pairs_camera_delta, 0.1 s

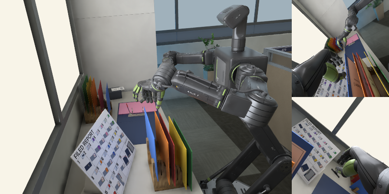R -35 16 1225, -38 89 25, -90 -28 -34, 12, tips 15 33 125, 21 60 126, 4 61 125, -13 61 122, -27 63 109. L 42 24 940, -2 81 59, 33 56 -76, 29, tips 15 -25 124, 21 -69 125, 4 -69 125, -12 -70 122, -27 -72 109. Base. Camera 775, -7 -92 -38

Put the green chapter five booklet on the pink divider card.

R: position x=+0 y=+0 z=+0 rotation rx=+0.1 ry=+0.0 rz=+0.0 grip=-1 thumb thumb_x=+0 thumb_y=+0 thumb_z=-1 index index_x=+0 index_y=+0 index_z=+0 middle middle_x=+0 middle_y=+1 middle_z=+0 ring ring_x=+0 ring_y=+0 ring_z=+0 little little_x=+0 little_y=+0 little_z=+0 | L: position x=+0 y=+1 z=+0 grip=-1 thumb thumb_x=+0 thumb_y=+0 thumb_z=+0 index index_x=+0 index_y=+1 index_z=+0 middle middle_x=+0 middle_y=+0 middle_z=+0 ring ring_x=+0 ring_y=-1 ring_z=+0 little little_x=+0 little_y=+0 little_z=+0 | base forward=-40 left=+51 turn_left=-1.1
